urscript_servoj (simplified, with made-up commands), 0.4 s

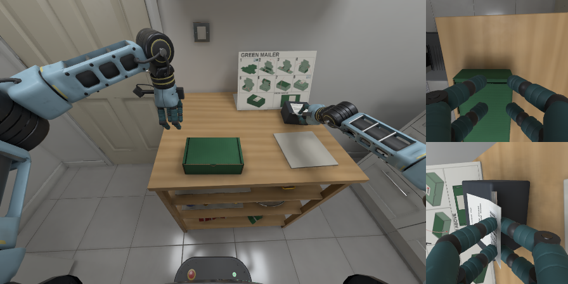R joints 68 62 -73 79 -130 38 39, 694 -436 85, 80 -10 -58, -58 7 -81, 0, tips 19 -6 131, 19 7 131, -19 6 131, -19 -6 131. L joints 105 31 -90 83 -79 99 52, 520 132 183, 0 0 -100, 100 0 0, 22, tips 19 19 131, 19 -19 131, -19 -19 131, -19 19 131. Torso joints 660. Base. Head 0 47. Camera 134 -1 500, 68 0 -73, 0 -100 0
right: servoj([1.1939, 1.0862, -1.2677, 1.3773, -2.2693, 0.6660, 0.6725])
right: rq_move(255)
right: set_thumb([0.019, -0.006, 0.131])
right: set_index([0.019, 0.007, 0.131])
right: set_middle([-0.019, 0.006, 0.131])
right: set_ring([-0.019, -0.006, 0.131])
left: servoj([1.8260, 0.5417, -1.5689, 1.4434, -1.3755, 1.7272, 0.9148])
left: rq_move(205)
left: set_thumb([0.019, 0.019, 0.131])
left: set_index([0.019, -0.019, 0.131])
left: set_middle([-0.019, -0.019, 0.131])
left: set_ring([-0.019, 0.019, 0.131])
set_torso([0.660])
set_base([0.000, 0.000, 0.0000])
set_head([-0.0015, 0.8209])

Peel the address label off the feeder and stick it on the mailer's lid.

right: servoj([1.1937, 1.0866, -1.2681, 1.3780, -2.2680, 0.6669, 0.6722])
right: set_thumb([0.019, 0.003, 0.126])
right: set_index([0.019, -0.007, 0.123])
right: set_middle([-0.019, -0.008, 0.123])
right: set_ring([-0.019, 0.008, 0.123])
left: servoj([1.8264, 0.5422, -1.5687, 1.4445, -1.3753, 1.7274, 0.9155])
left: rq_move(204)
left: set_thumb([0.019, 0.018, 0.131])
left: set_index([0.019, -0.020, 0.131])
set_base([0.000, 0.000, -0.0001])
set_head([0.0007, 0.8199])
